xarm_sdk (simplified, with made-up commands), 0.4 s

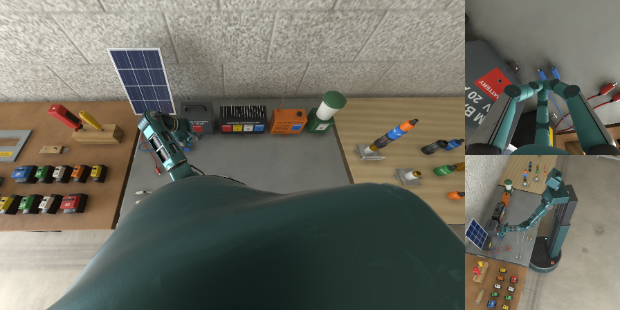R 550 -7 56, 10 -5 -99, -11 99 -6, 0, tips 0 -7 153, 7 4 153, -7 4 153. Base. Head -25 64. Camera 86 -26 752, 39 -18 -90, -42 -91 0
arm.set_servo_cartesian([549.8, -7.4, 56.1, -176.6, 5.5, -173.5])
arm.set_gripper_position(0)
arm.move_thumb(0.0, -7.1, 153.1)
arm.move_index(6.8, 3.9, 153.2)
arm.move_middle(-7.1, 4.1, 152.8)
base.move(0.0, 0.0, 0.0)
head.move(-25.0, 64.2)

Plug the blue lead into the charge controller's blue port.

arm.set_servo_cartesian([544.7, -3.4, 54.7, -177.7, 3.8, -174.5])
arm.set_gripper_position(173)
arm.move_thumb(0.0, -24.0, 152.4)
arm.move_index(21.0, 12.1, 152.2)
arm.move_middle(-20.7, 12.5, 152.1)
